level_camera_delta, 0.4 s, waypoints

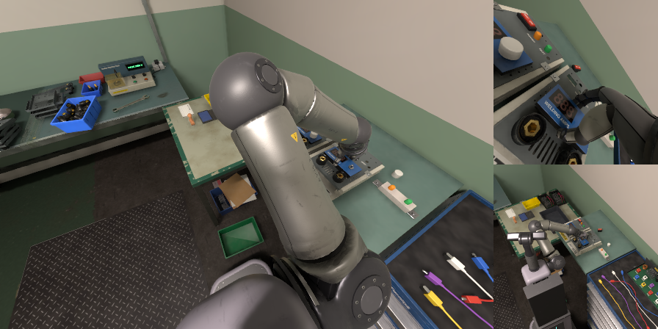R 319 436 334, 0 100 0, 88 0 48, 48, tips 13 10 104, 19 71 105, 5 71 105, -9 36 47. Base. Head -26 54. Camera 504, 0 81 59, 100 0 0

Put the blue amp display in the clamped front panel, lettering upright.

R500512500500500500486t501524495i499489499m501487498r500500500 B500500500
